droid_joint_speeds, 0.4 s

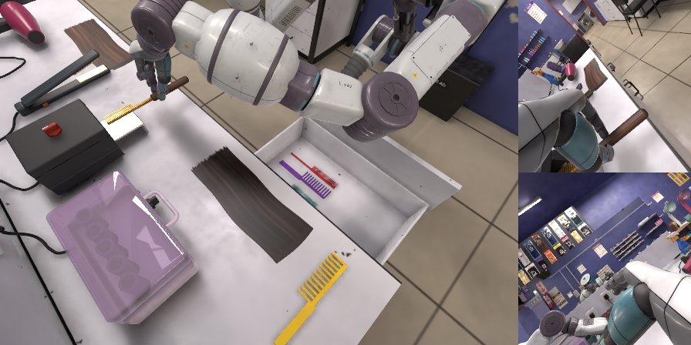R joints 46 30 32 144 -125 64 -107, 603 -328 1115, 64 76 -14, 75 -58 30, 119, tips 21 -14 152, 30 130 154, 6 130 155. L joints 118 8 -66 74 81 -73 -32, 835 -214 929, 21 5 -98, -1 100 5, 3, tips 23 -42 152, 24 -76 154, 9 -55 79. Torso joints 275. Camera 1022 360 1429, -36 -36 -86, -72 69 1

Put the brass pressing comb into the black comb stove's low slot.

[0.00, 0.00, 0.00, 0.00, 0.00, 0.00, 0.00, 0.00, 0.000, 0.000, 0.000, 0.000, 0.000, 0.000, 0.000, 0.000, 0.000, 0.06, -0.18, 0.03, -0.55, 0.16, -0.02, -0.37, 1.00, 0.000, 0.000, 0.000, 0.000, 0.000, 0.000, 0.000, 0.000, 0.000, 0.002]
